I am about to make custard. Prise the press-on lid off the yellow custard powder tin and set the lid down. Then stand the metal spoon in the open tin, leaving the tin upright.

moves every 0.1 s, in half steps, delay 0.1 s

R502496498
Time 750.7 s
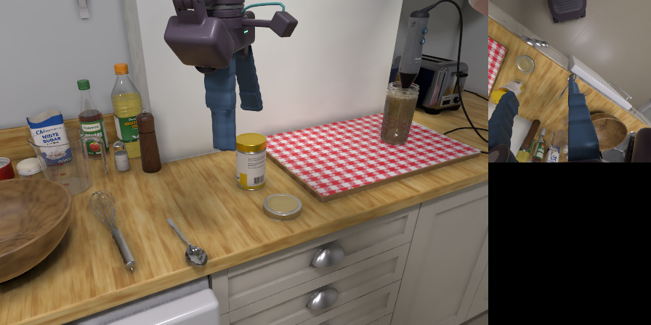C527 R492560378501600500465500406116e542485352

R502498502502502502500
R507500507503502506500
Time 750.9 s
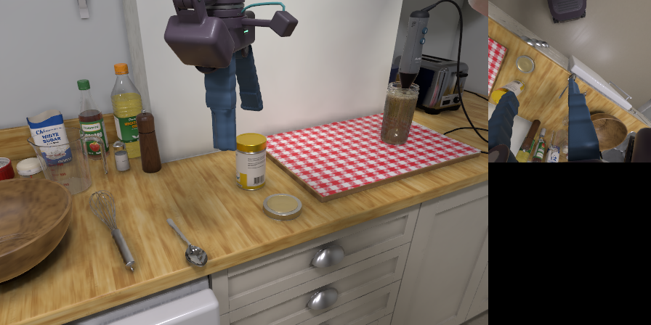C527 R492560378501600500465500406116e542485352

R514502517507506509500
R519504524509510513500
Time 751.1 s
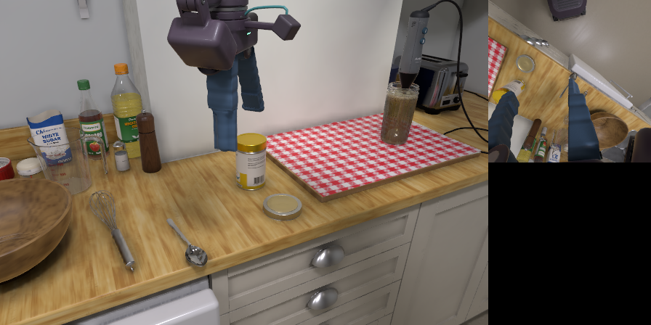C527 R493561379499600501464500407116e544483352

R523504528512510517500
R526506534514510521500
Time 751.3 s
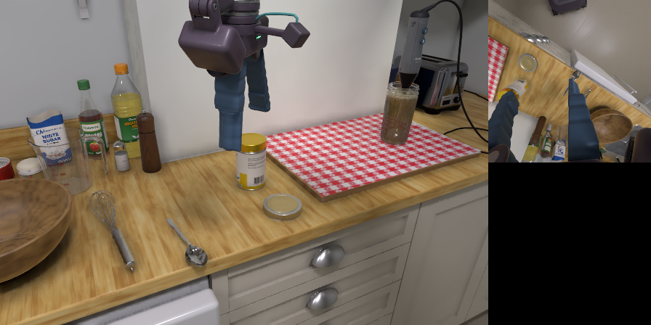C527 R494562382495600504461502408116e549478351

R526504536516512522500
R528504539517516524500
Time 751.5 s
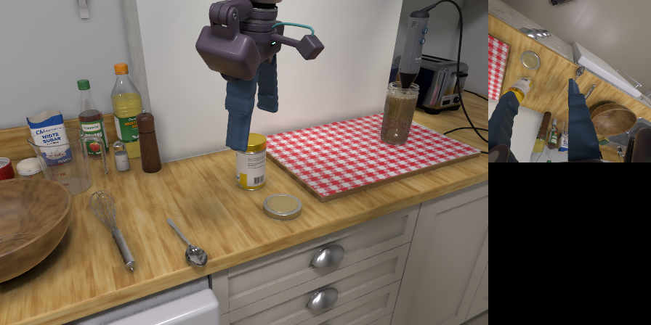C527 R497564386487599511456504410116e556474351

R533508545517518526500
R535512549519516528500
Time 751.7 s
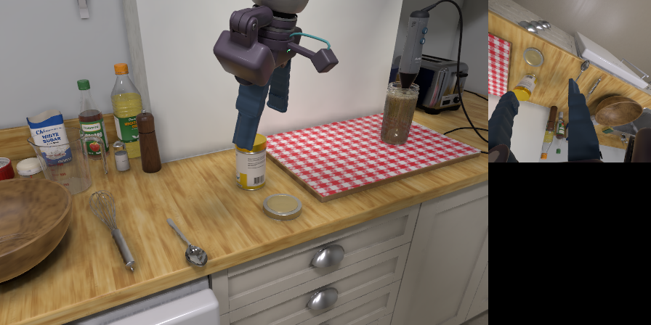C527 R500565391479596518451505413116e564470350

R535514551521516528500
R536524557521518528500
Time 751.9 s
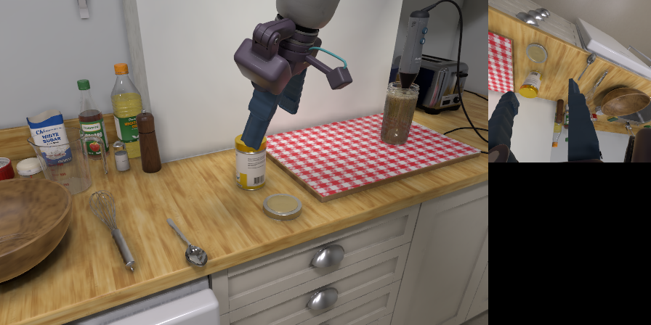C527 R504567397470592526445506417116e571468349

R531530563519518528500
R529544571519518528500
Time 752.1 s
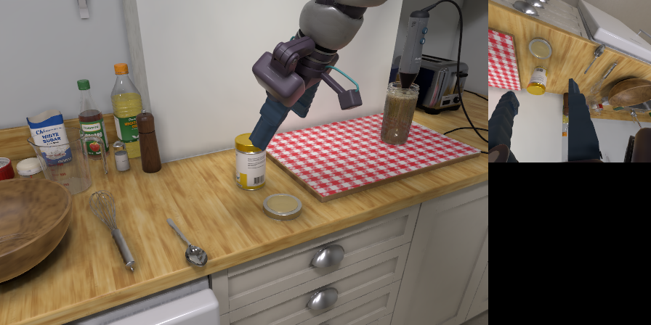C527 R506569401464588533441506420116e576469348

R526552578519518530500
R528554576519518528500
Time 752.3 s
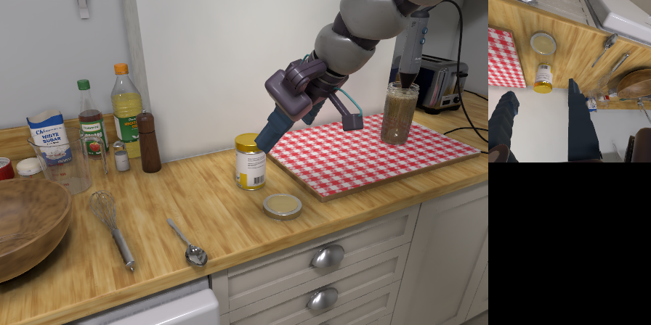C527 R510576411457579543434504425116e578472349

R525548568519516524500
R520536554516512520500
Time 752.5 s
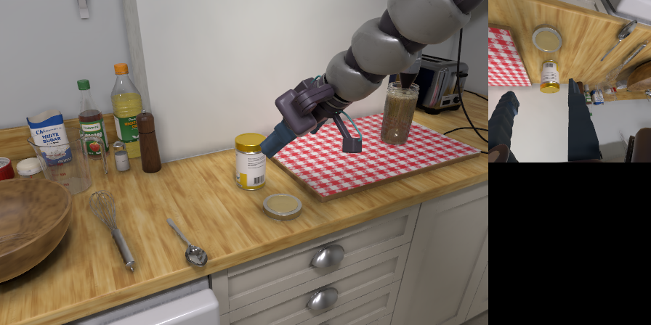C527 R512582419452572550429502430116e576479351

R516526535509508513500
R508508519507506507500
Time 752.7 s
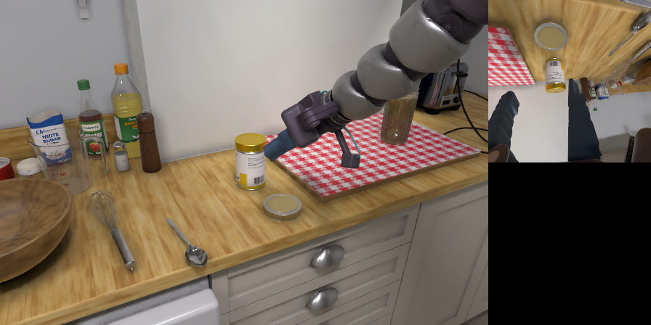C527 R513585424450568554427501432116e574485352

R505500506
hold
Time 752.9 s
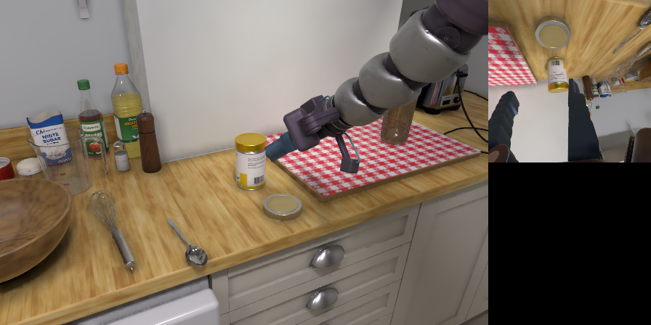C527 R514587427449565557425500433116e573487353

R500496498
hold
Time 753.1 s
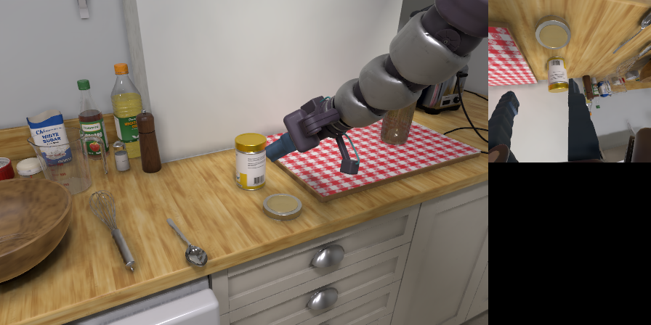C527 R515587426449565557425500434116e572488352

hold
hold
R502494496
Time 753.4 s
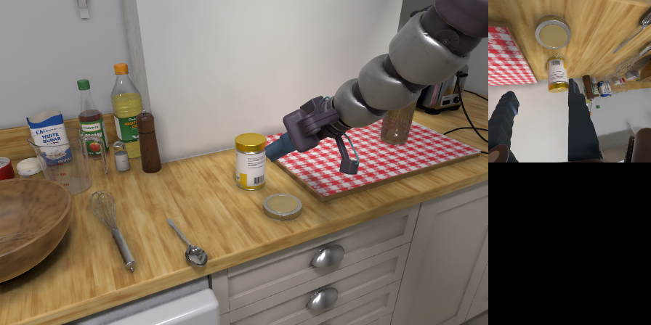C527 R514587427450565557425500434116e572488352

hold
R502494498
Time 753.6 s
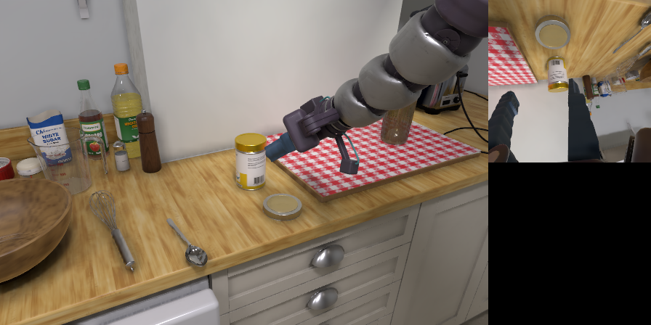C527 R514587426449564557425500434116e572488352

hold
hold
R498502502502500504500
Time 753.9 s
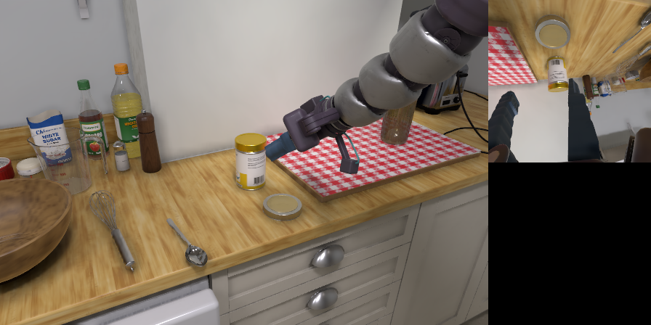C527 R514587426450564557425500434116e572487351

R493510509505500506500
R484522522511500509500
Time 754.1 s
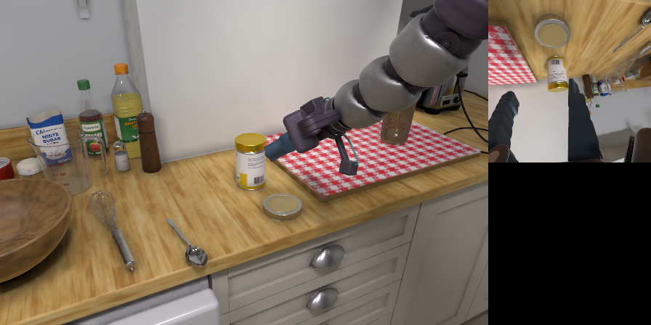C527 R514587427448563558425500434116e572488352

R477534531515500512500
R468546540518500516500
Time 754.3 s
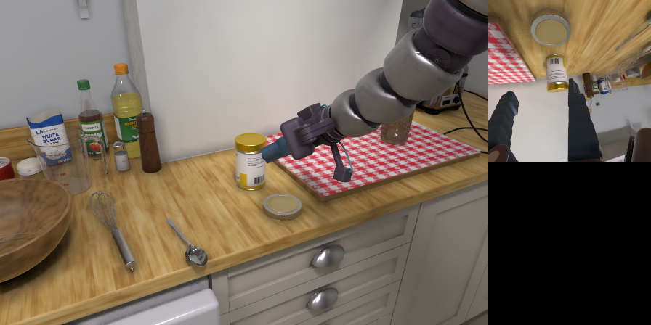C527 R511590430446559561425500434116e569492352

R467546546522500520489
R467544546522500520500
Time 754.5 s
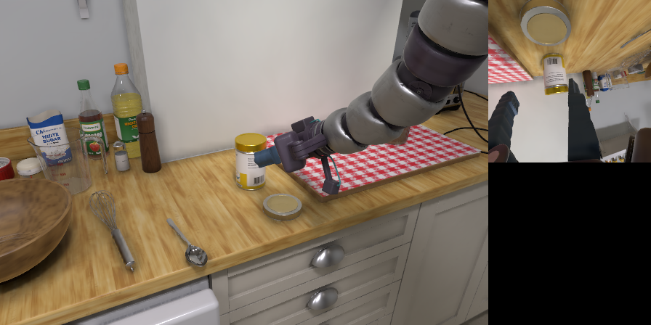C527 R508596435443552564425500434116e563502354

R465532546520500518500
R465520546518500514500
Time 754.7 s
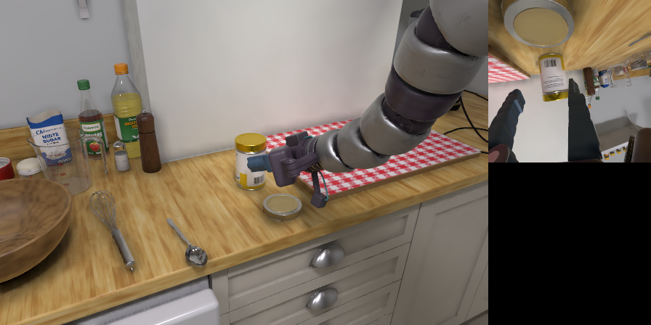C527 R504601440440543567425500434105e559513357

R469514545513500513500
R474502539509500511500
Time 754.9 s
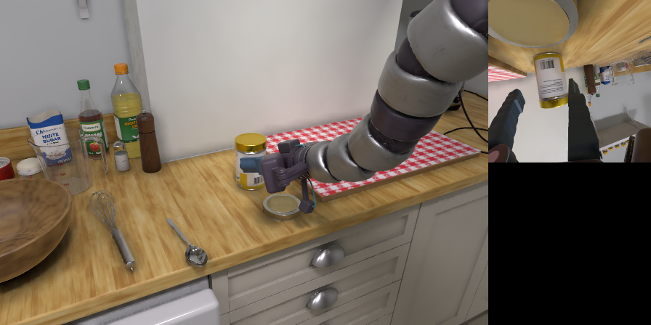C527 R500603444439538569425500434105e556522361

R481500532507500507500
R490496521
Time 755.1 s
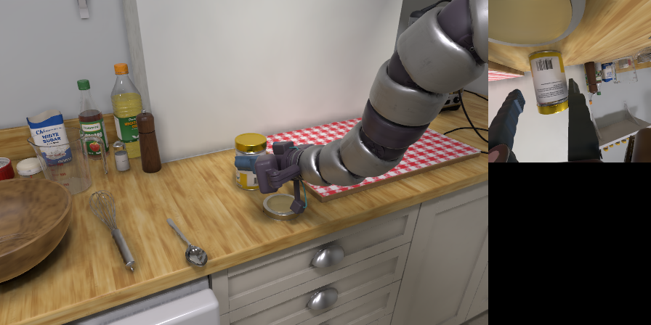C527 R496604450438533571425500434105e555526365

R495494513504498502500
hold
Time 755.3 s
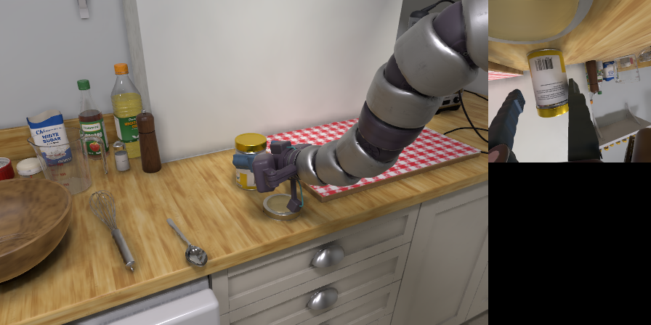C527 R495604452437532571425500434105e556528367

hold
hold
